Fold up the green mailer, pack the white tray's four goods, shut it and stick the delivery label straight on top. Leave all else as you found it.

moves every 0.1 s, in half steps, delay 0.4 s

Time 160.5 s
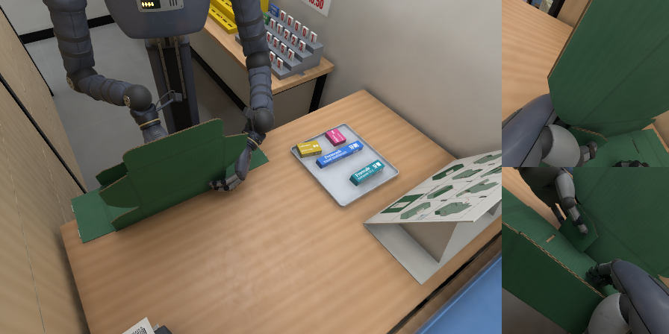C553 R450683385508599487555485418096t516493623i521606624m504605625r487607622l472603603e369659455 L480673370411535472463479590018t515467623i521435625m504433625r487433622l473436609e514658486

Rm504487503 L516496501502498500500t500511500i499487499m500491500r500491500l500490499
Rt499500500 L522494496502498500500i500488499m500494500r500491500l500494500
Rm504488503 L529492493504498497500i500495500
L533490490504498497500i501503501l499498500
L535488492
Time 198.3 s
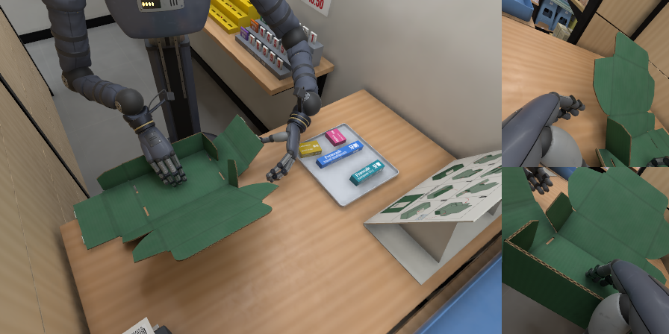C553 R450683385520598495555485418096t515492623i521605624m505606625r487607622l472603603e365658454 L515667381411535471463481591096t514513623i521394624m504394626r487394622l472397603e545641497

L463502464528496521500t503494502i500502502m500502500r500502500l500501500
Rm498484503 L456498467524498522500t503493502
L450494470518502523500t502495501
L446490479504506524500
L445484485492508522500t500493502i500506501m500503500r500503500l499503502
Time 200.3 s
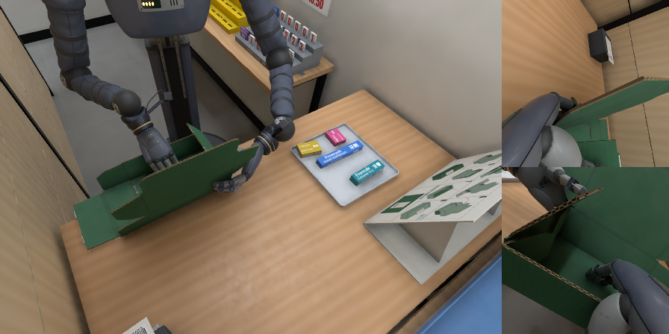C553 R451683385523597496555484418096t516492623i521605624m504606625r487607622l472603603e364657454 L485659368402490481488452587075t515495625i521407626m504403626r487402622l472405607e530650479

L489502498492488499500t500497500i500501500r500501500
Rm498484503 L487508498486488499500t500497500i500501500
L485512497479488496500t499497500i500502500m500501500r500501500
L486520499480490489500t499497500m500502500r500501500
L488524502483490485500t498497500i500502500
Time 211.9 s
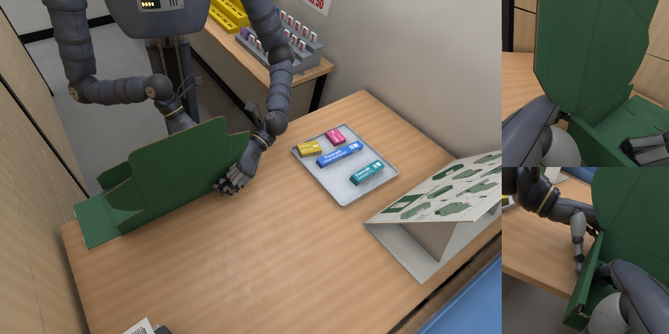C553 R471678399522597512552499414096t515488623i515604624m503607626r488607622l472603603e375658441 L485675375418556486494516598096t510515622i521399626m504399626r487398622l472399604e532650484

R505504507i511489503 L489502498t512475505
R496504503 L496502503t513474505
R492502499i511489503 L503502506t512474505
R489502498 L509500506t511476504
R485500495500494502500t499501500 L516496507
R482498489497496507500i506491501 L520496511t506484502
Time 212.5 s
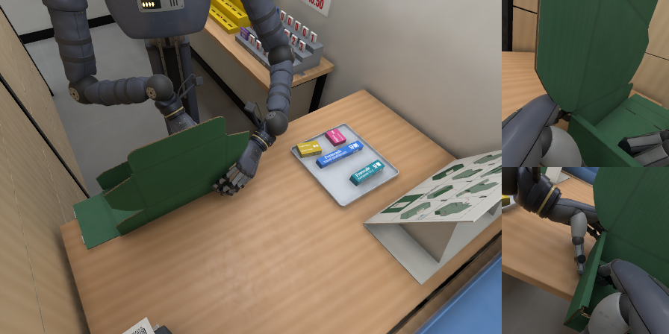C553 R471679399522597512552499415096t515487623i520603625m504607626r488607622l472603603e375658440 L485676376418556486494516599096t513512623i521399626m504399626r487398622l472399604e533650485

R486498488495496507500i501496500 L516498509t502492500
R493498493t500499500i497504499 Lt498502500
Ri493512498 Lt493516498
R498500498i495511498 Lt492517498
Ri495507498 Lt494513498
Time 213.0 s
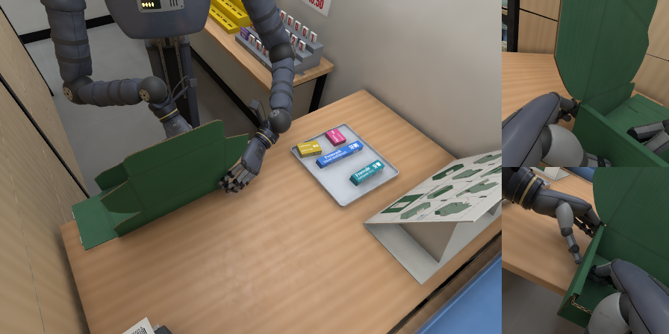C553 R467679397519597512553500415096t515489623i529593628m504607626r488607622l472603603e372657439 L488676378418555484492517598076t523490627i521399626m504399626r487398622l472399604e534649488

Ri497503499
Lt499503499
L500500502
hold
L502500502
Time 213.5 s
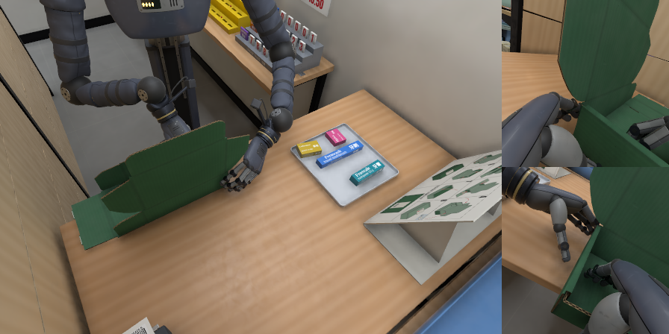C553 R466679396518598511555500416096t515487623i522604625m504607626r488607622l472603603e371657438 L489676379418555483492517598091t516505625i521399626m504399626r487398622l472399604e534649489

hold
hold
R466500480493500507500 L528480519495488505500t500495500i500503499m500504499r500505500l500502501
R435500463486502515500 L556458539488478510500t500488500i500510499m500511499r500512500l500507503
R434500463483502517500 L562442550479480510500t500488500i500510500m500512500r500512500l500507503
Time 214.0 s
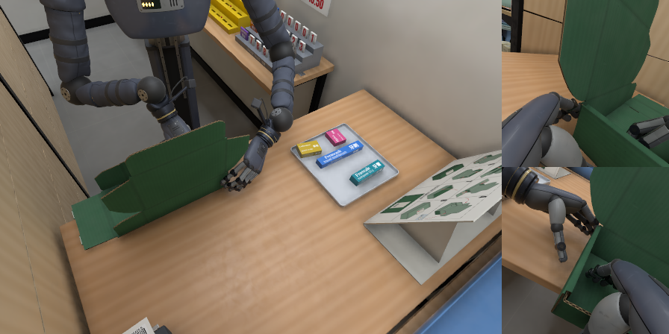C553 R466679396518598511555500416096t515487623i521605624m504607626r488607622l472603603e371657438 L490676379418555483492517598093t515507624i521399626m504399626r487398622l472399604e534649489

R448506473481502518500 L560434550473486509500t500489500i500512500m500512500r500512500l500506503
R471520483486500513500 L558428551471488509500t500496500i500504500m500502500r500506500l500508502
R491534495493500507500 L553424545471490509500t500486500i500508500m500504500r500505500l500508502
R500530500 L535426516468494504500t499500500i500499500m500501500r500502500
R498526502 L515430483465494500500t500490499i500506500m500505500
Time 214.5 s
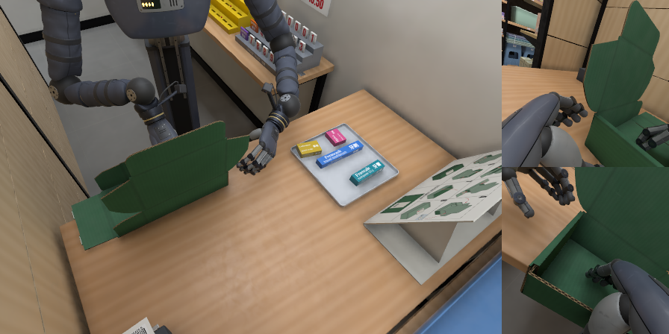C553 R452679388506600499554496416096t515488623i521605624m504607626r488607622l472603603e363654436 L502664388419546464476530592067t515494625i521412626m504412625r488412622l472407608e534648506

Rm501499501 L508432464465494500500t500503500i500501500m500502500
R500522498 L509432462465496498500e470524455
L510432464465496498500e473522450
Rm501499502 L508434464465494498500e470522446
L508434464465494498500e469518440
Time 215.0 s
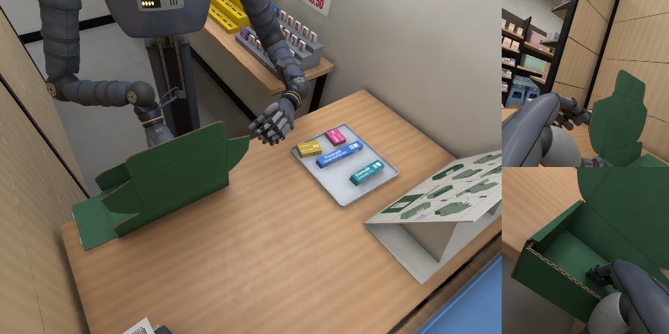C553 R451683387505600492554491416096t515488623i521605624m504607624r488607622l472603603e361654438 L511643390421530447469555577051t515485624i521418626m504417625r488416622l472414609e524652509

L508438466469494497500e471514440
L506464477482496499500e483508462
Rm501499503 L504490489e494502487
hold
L502502498
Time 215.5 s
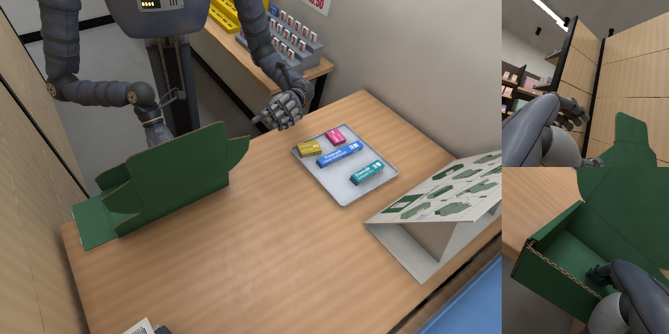C553 R451683387505600492553490416096t515488623i521605624m504607624r488607622l472603603e361654438 L513625381424514437468577556056t515489625i521418626m504417625r488416622l472414609e518656497

hold
hold
L501504494
L503504491
L503504491
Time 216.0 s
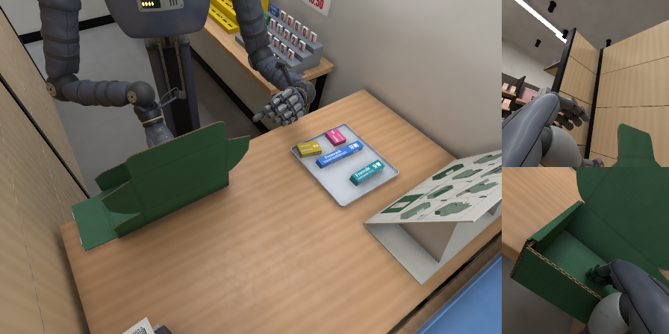C553 R451682387505599491553490416096t515488623i521605624m504606625r488607622l472603603e361654438 L513622380425511435467579551056t515489625i521418626m504417625r488416622l472414609e515657492

Rm502499501
hold
hold
L480502479498500500500
L457502461498500498500
R500522500t501501500 L445502455497500496500e485504470
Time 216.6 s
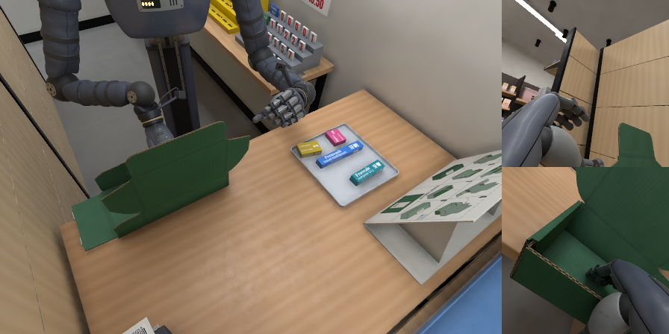C553 R451682387505599491553490416096t515488623i521605624m504606625r488607622l472603603e361654438 L513622379425511435467579551056t515489625i521418626m504417625r488416622l472414609e515657492

L445502455495500497500e500500476
L443502455495500497500e506498475
Rt500499500m501499502 L441502456495500497500e505496471
L446504461493500495500e497498470
L458506471488500492500e481502473
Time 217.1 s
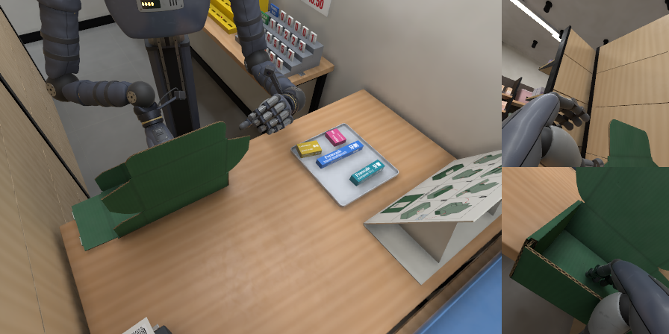C553 R451683387505599491553490416096t516489623i521605624m504606625r488607622l472603603e361654438 L502622371425510435469582549056t515489625i521418626m504417625r488416622l472414609e512658485

L476508488479500487500e468504477
L490510500473500483500
Rt499500500 L497510505470500481500
L497510505468500481500
Rm501499502 L497510505468500479500
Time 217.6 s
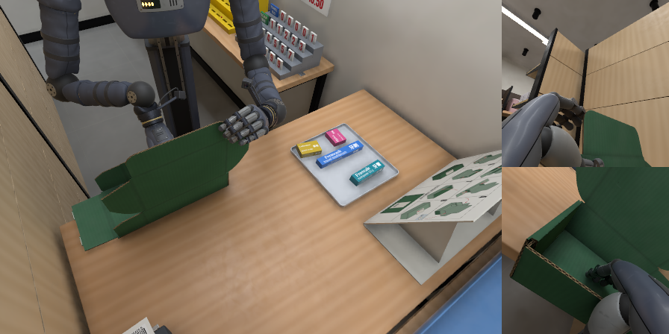C553 R451682387505599491553490416096t515487623i521605624m504607625r488607622l472603603e361655438 L489622363425509434474587542056t515489625i521418626m504417625r488416622l472414609e511658479

L495512507470500479500
L495512507470500479500t496501499
L493512507468500479500t494502499i501503500
L494514509468500479500t492504499i502504500
L494514509468500477500t490504500i502505500e510496486
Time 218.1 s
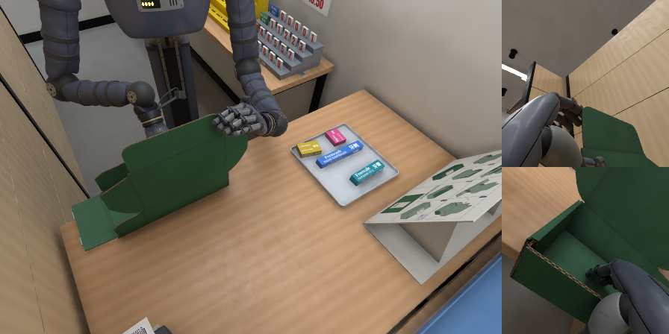C553 R451682387505599491553490416096t515488623i521605624m504607625r488607622l472603603e361654438 L488624366426503433491599514057t519488625i520415625m504417625r488416622l472414609e504658473

L492518510468500477500t489505500i502506500e512494488
Rm501498502 L492522512468500477500t489506500i502507500
L495532507468500477500t490507499
L500542500470500479500t495502500i501503500r500503500l500503500
L502558489479496483500t496504500i501505500m500502500r500502500l500502500
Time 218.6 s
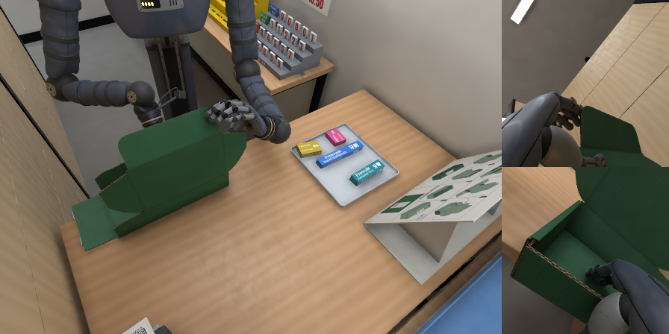C553 R451682387505599491553490416096t515488623i521605624m504607625r488607622l472603603e361654438 L485625370426496433512597481054t518485624i520415625m504417625r488416622l472414609e504657469

L501570482488494490500t499500500i501502500m500504500r500504500l500502500
L498560478495494495500t500501500i501501500m500501500r500504500l500503500
Rm501498501 L496546476499492496500t501489499i500507500m500502500
L498534480504492499500t502477495i500514499m500506499r500503500
Rm501498501 L501526484509494503500t503468490i499519498m500510498r501505499
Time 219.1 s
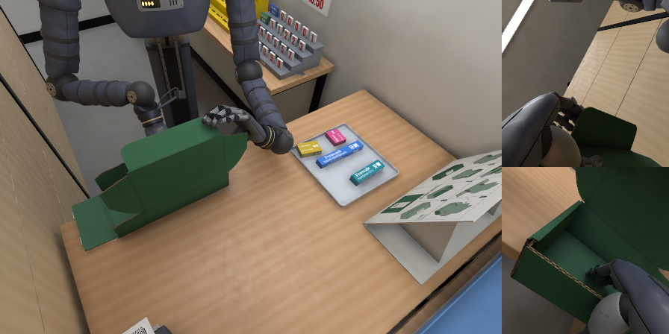C553 R451682387505599491553490416096t515488623i521605624m504607626r488607622l472603603e361654438 L483636371427491432526588459052t515485625i521415625m504419625r488419622l472417610e504655464

L506522487511494506500t502477492
Rm502497502 L508520486516494509500t501484494i500515497m500512498r500505499
L506514489514498508500t500495500m500510499
L505508493t497526509i501496502m500503502r500506501l500507500
Lr500507501
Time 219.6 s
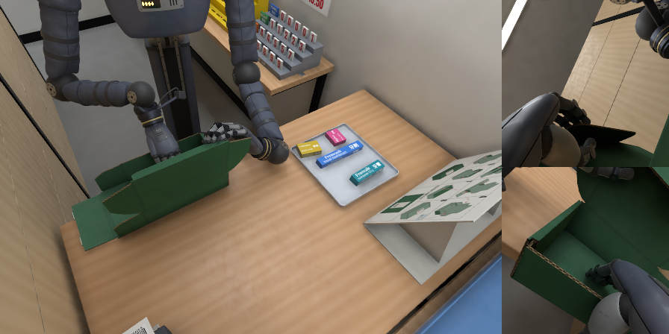C553 R451683387505599491553490416096t515488623i521605624m504607625r488607622l472603603e361654438 L483643367432491428527589463011t518454617i520430624m504425624r488422621l472419609e502655463

R501502496500500500500m501497502 L501504496500500500500r500508500l500505500
Rt501500500 Ll500505500
Lr500506499l501505500
Lr500506499l501505499
Rm500501500 L502504498
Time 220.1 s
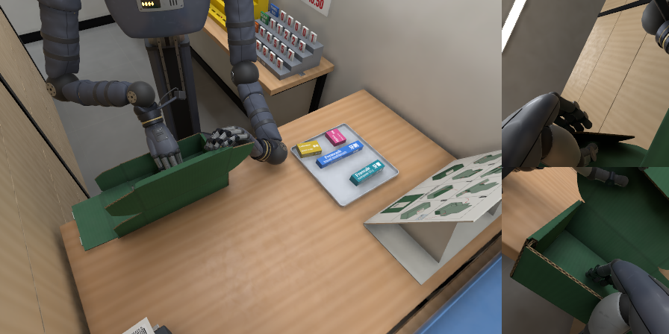C553 R451682387505599490553488416096t515488623i521605624m505606626r488607622l472603603e361654439 L484644367432492427525591467029t515474624i521430625m504430626r487427622l472424609e501655463

R502510502507500503500 L503506495507500503500
R501520504513500506500 L505514495518500511500
R501526504516498507500 L507518495525500514500r501504498
R499528504t499500500m500499501 L507514495518500509500l500503500
L503508495504500501500t500503500i500497500m500497500r501500499l500501500
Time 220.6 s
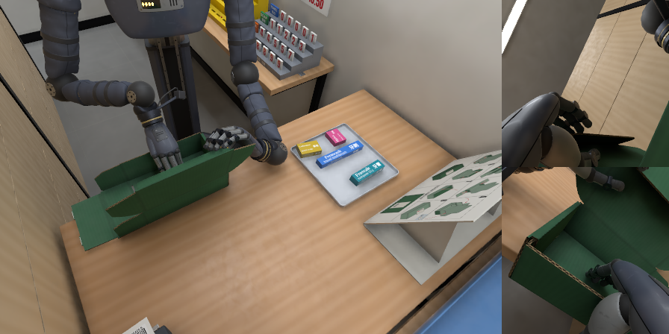C553 R451682386505599490553489416096t516488623i521605624m505605626r488607622l472603603e361654439 L484644366432492427525591467031t515476624i521430625m504430626r487429622l473428609e501655463

L500500500488502492500r500498500
L497492505479504483500r500498500l500500501
Rm501496502 L499482506474504478500r500498500
L501472504481506483500t501502500i500498500m500498500r500497500l500498500
R500526500513500506500m501496503 L504458501502508500500m500498499r500497500l500496500e523498506
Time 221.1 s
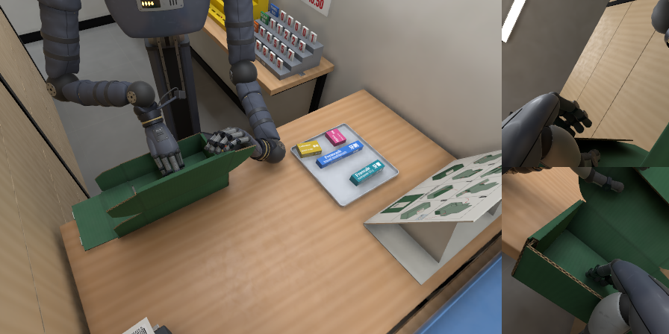C553 R451683387505600492554491416096t515488623i521605624m503608624r488607622l472603603e362654438 L484645367432494427522593472036t514479624i521428625m504428626r488430621l473426609e501656465

Rm501496503 L511450504521510513500m500499499e529504523
Rm501496503 L520456509526510518500t500501500e521506529
L531468517521506517500e517506529
Rm502495503 L554482531514504512500i499501500
L575490546509502506500
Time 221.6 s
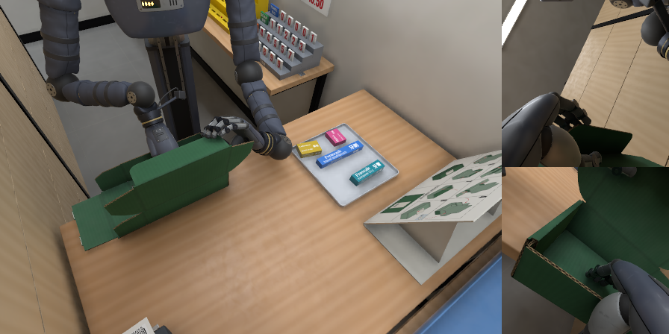C553 R451683387505600493554491416096t515488623i521605624m503608624r488607622l472603603e362654438 L484635370427493432526590464041t515481624i522424626m504425625r488425621l473423609e506655465

Rm502495503 L586494552507500505500
L582496548509500506500t500495500i500505500m500504500r500504500l500503500
L563498534512500508500
Rt501500500m502495504 L542500517514502508500t500495500i500505500m500504500r500504500l500503500
L520502500522504512500t500499500i500501500m500500501r500503500l500504500
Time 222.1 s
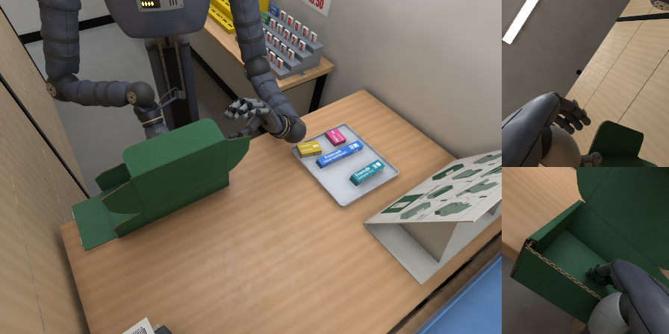C553 R451682387505600492554491416096t515488623i521605624m504607625r488607622l472603603e362654438 L497629379426496433517595475041t515481624i521425626m504424625r488424621l473422610e512656473

L511502492529506517500t500493499i500505499m500502500
L506504489531508517500t500501500i500501500m501500500
Rm501495502 L506506489533508516500t500495499i500503499m500502499
L506506489533506516500t500502500i500498500m500502500
Rt499500500 L506508491531506517500
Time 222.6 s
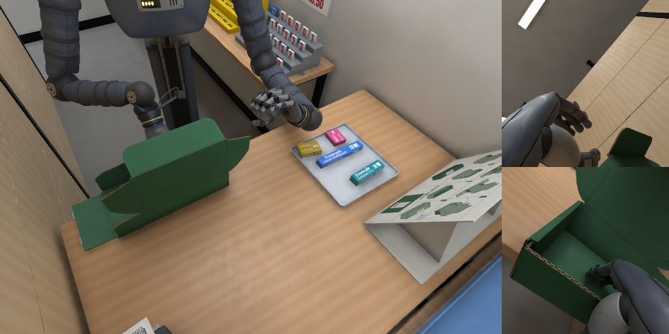C553 R451682387505600492553491416096t516488623i521605624m504606626r488607622l472603603e362654438 L509628386424500435506600493030t515475624i521432625m504428626r488430621l473428610e518656483

L506508491531508517500
Rm502495502 L506508489533508516500
L506510489533506516500
L506512491531506517500
Rm502495502 L506512491531508517500e526490518
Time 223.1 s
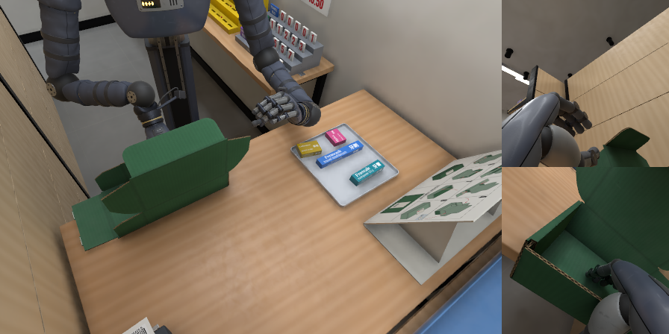C553 R451682387505600492553491416096t515487623i521605624m504607626r488607622l472603603e362654438 L510630385419506442491597524028t515475624i521431625m504431625r488430621l473429610e521655488

L506514491533508516500e530488519
L506516489533506516500e527488517
Rt501500500 L506518489531506517500e527486514
L506518491531506517500
L506520491533508516500
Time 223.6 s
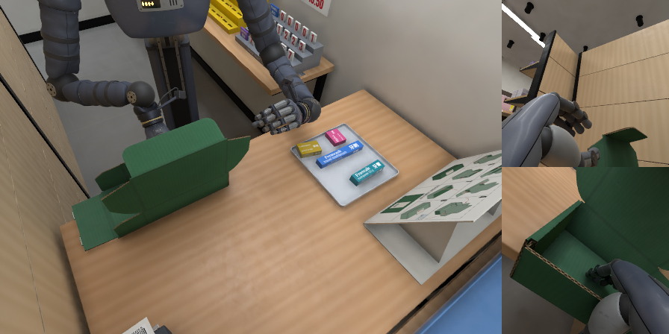C553 R451682387505600492553491416096t515488623i521605624m504607625r488607622l472603603e362654438 L511632383413510451479582553028t515475624i521431625m504431625r488430621l473429610e527653492

Rm501495502 L506522491533508516500
L506522489531506517500
L504524489531506517500
Rt499500500 L505526491533508516500e518488501
L506528491533508516500
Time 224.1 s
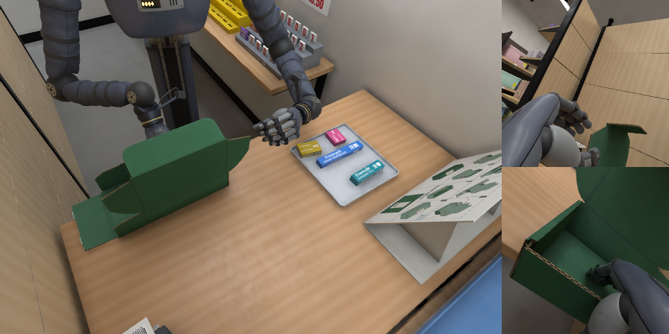C553 R451682387505600492553491416096t516488623i521605624m504607625r488607622l472603603e362654438 L512636382409509459473561575028t515475624i521431625m504431625r488430621l473429610e533649495

L505524491529506513500
L505514493516502507500
Rt500501500
hold
hold
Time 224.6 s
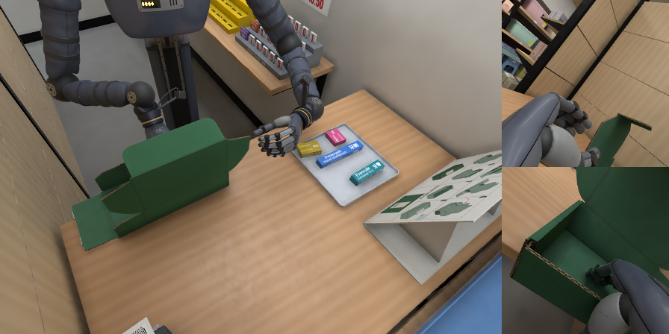C553 R451682387505600492553491416096t515487623i521605624m504607625r488607622l472603603e362654438 L513643381405505469471528592028t515475624i521431625m504431625r488430621l473429610e541645495

Rm502494503
Rt500499500
hold
hold
hold
Le485512497
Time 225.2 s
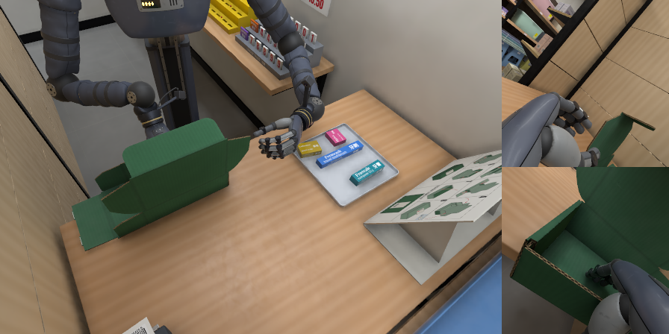C553 R451682387505600492553491416096t515488623i521605624m504607625r488607622l472603603e362654438 L513643381405505468471526592028t515475624i521431625m504431625r488430621l473429610e541644495

Rt501501500m501494503 Le464526494
Le452530490
Le447530487
Rm501494503 Le446530483
Le448526483
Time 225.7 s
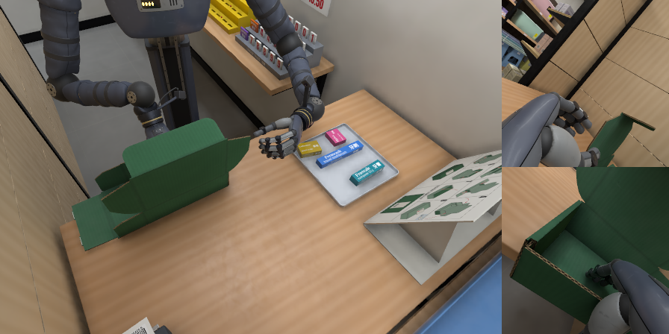C553 R451682387505600492553491416096t515488623i521605624m504607625r488607622l472603603e362654438 L513643381405505468471526592028t515475624i521431625m504431625r488430621l473429610e537647495

hold
hold
hold
hold
hold
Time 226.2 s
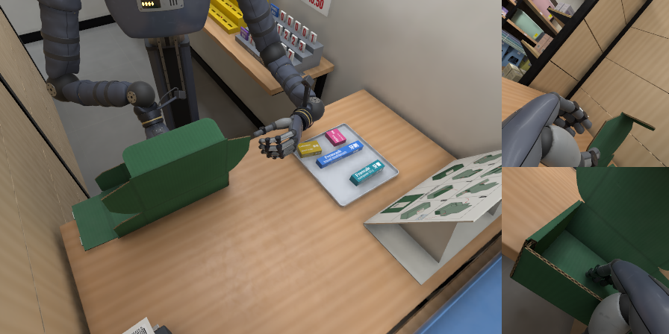C553 R451682387505600492553491416096t516488623i521605624m504606625r488607622l472603603e362654438 L513643381405505468471526592028t515475624i521431625m504431625r488430621l473429610e525654491

Rm502494503 L473504476504500501500t500498500i500502500m500503500r500502501l499503500
L450504460507500503500t500497500i500504500m500505500r500504501l499504500
L455504463507500503500m500505500r500505500l500505500
L473504474506500501500t500497500i500504500m500505500r500506500l500506500
L487502484t500497500i500504500m500505500r500506500l500506500
Li500504500m500505500r500505500l500506500
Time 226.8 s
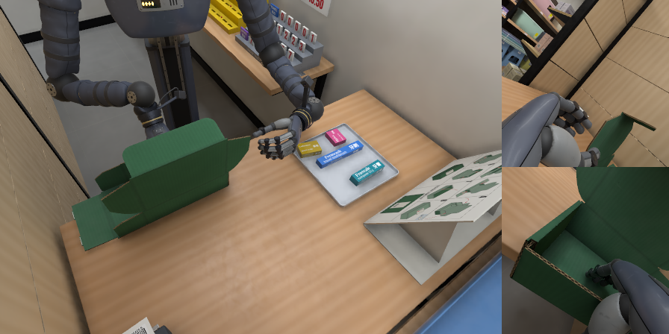C553 R451682387505600492553491416096t516488623i521605624m504606625r488607622l472603603e362654438 L511644379405505469471525592028t515475624i521432625m504432625r488431621l473429610e524654491

L499502494t500497500i500504500m500505500r500506500l500506500
L499504494t500497500i500504500m500505500r500506500l500506500
Lt500497500i500504500m500505500r500506500l500506500
Lt499497500i500504500m500505500r500506500l500505500
L501502496t499496500i500505500m500505500
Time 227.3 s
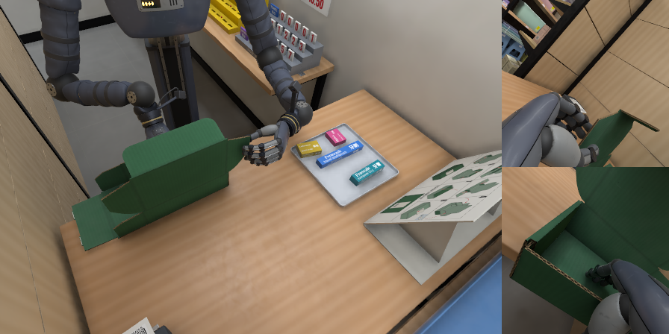C553 R451682387505600492553491416096t516488623i521605624m504606625r488607622l472603603e362654438 L504644374405505469471521593016t515470624i521438625m504440625r488440622l472438610e523654487

L498502498502498500500i500505500
L491502508500484500500t500496501i500499500
L485502517498472498500t500499500i500501500r500503500l500503500
Rm501495502 L480500522498466498500t501492497i500505498m500502498r500504500l500504500
Rm501495502 L477500520498464498500t502486494i500510496m500505497
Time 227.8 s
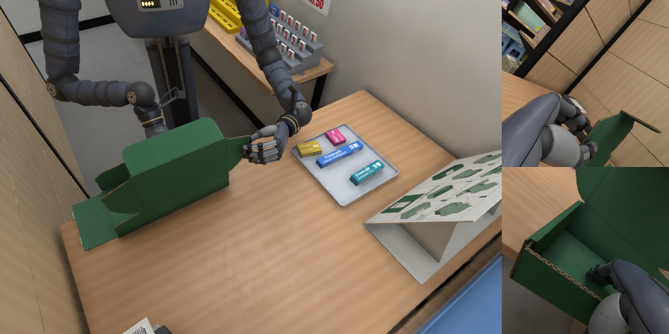C553 R451682387505600492553491416096t516488623i521605624m504606625r488607622l472603603e362654438 L503644374405505469470521593003t515465624i521444626m504449626r488449622l472447610e523654487

L476500516498464498500t502482493i499510496m500506497
R499528504 L474500513498466500500r500503498e456502550
L469500510500466500500e471498544
L467498506500468498500t502488496i500507498m501505498e463500533
L476498500498486498500t501496499i500502499m501502499r501501500e482500513
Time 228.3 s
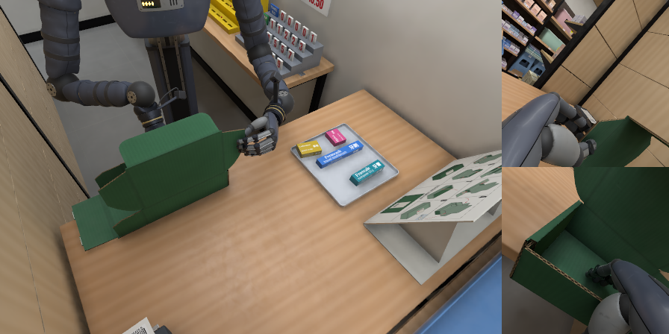C553 R451682387505600492553491416096t516488623i521605624m504606625r488607622l472603603e362654438 L499644378418506443446524581000t515462623i521447625m504450625r488452622l472451610e510657503

Rm503493503 L491498494498504500500t500501500i500499500m500499500r500499501l500499500
Rm503492503 L503500491498510500500t500501500i500498500m500498500r500496501l500497500
L505502495498510498500t500502500i500497500m499496500r500495500l500496500e517498491
Rm503491503 L508504499498512498500t500504500i500496500m500496500r500495500l500495500
L510502500498512498500m500492500r500493500l500495500
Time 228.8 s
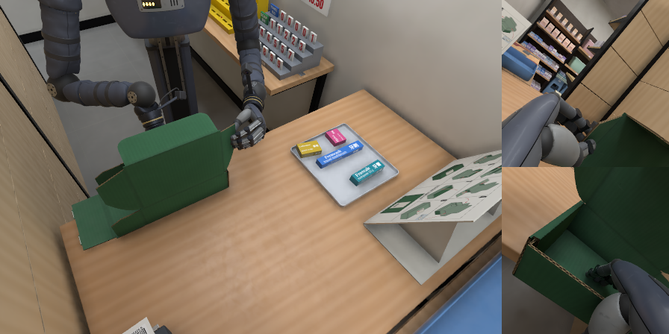C553 R451682387505600492553491416096t516488623i521605624m503609625r488607622l472603603e362654438 L495644381434507425428525565000t514463624i520447625m504450625r488453621l472451610e504657511

Rm503490503 L514502501500512498500t501511500i501488499m500487499r500486500l500484500
L519502507500512498500i501486499m501485500l500487500
Rm502489503 L522502512498514500500i501487499m501491500r500492499
L525502516498514500500i500497500r500493500l500493499
Rm502488503 L530502519500514498500i500502501
